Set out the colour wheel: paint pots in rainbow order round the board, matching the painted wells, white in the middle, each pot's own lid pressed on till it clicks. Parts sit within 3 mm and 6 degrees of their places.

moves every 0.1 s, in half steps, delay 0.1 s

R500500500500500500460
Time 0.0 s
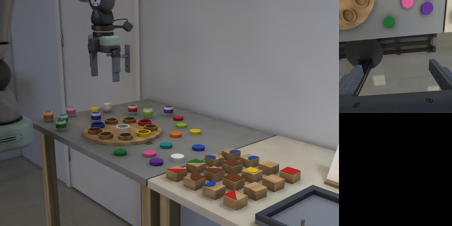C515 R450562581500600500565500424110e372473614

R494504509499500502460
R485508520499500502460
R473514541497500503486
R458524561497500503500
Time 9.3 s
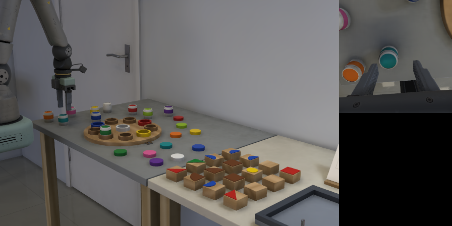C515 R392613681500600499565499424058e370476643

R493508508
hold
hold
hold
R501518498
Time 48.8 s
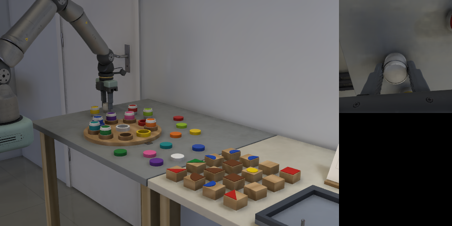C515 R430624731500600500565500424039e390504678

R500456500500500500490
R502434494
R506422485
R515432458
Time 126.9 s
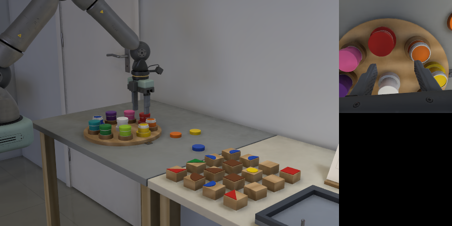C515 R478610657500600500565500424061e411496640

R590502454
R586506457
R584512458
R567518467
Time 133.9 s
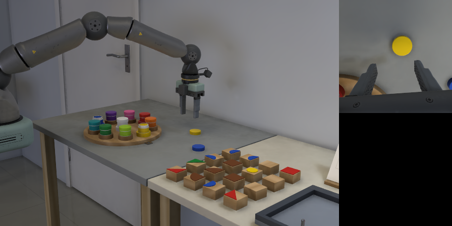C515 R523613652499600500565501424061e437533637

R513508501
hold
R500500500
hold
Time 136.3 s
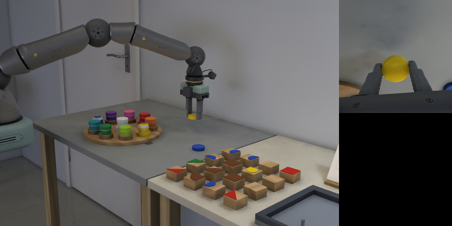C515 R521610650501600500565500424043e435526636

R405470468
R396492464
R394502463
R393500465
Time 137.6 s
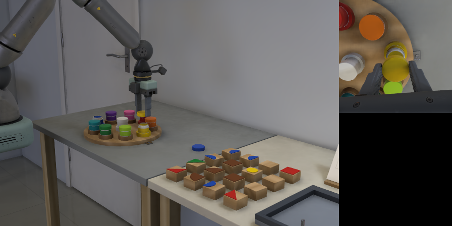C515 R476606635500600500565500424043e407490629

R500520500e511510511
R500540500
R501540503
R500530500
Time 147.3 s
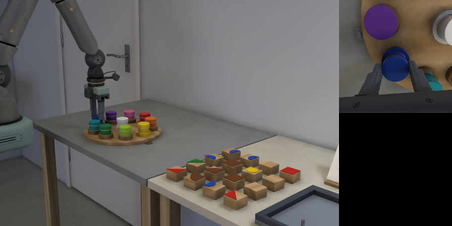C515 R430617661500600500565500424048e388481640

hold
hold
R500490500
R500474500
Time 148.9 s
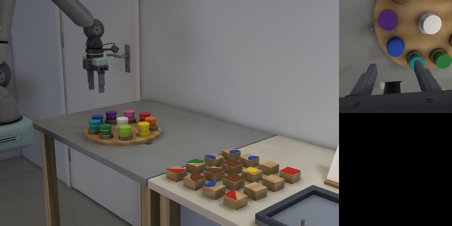C515 R430589661500600500565500424061e369473628

hold
hold
hold
hold
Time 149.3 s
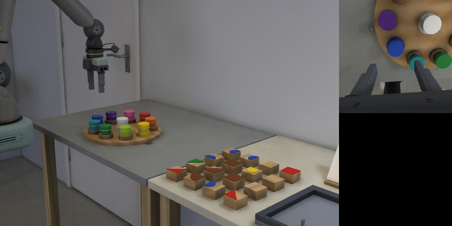C515 R430589661500600500565500424061e369473628

hold
hold
hold
hold
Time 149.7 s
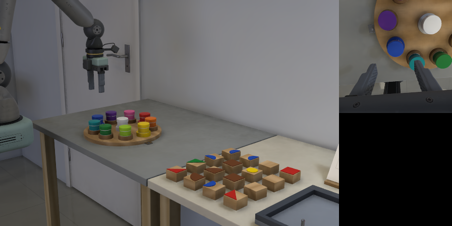C515 R430589661500600500565500424061e369473628

done
